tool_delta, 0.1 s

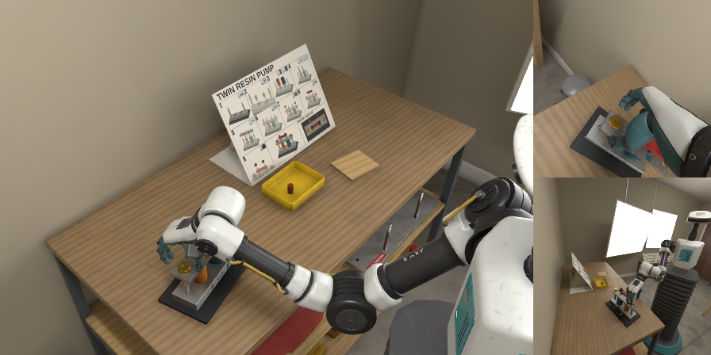R -187 906 736, -1 100 0, -92 0 38, 60, tips 15 9 124, 23 84 125, 6 84 125, -10 40 66, -21 39 59. Base. Camera 1061, 0 66 75, 100 0 0

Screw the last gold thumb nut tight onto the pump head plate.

R502483460t500500500i500500500m500500500r500500500l500500500 B500500500
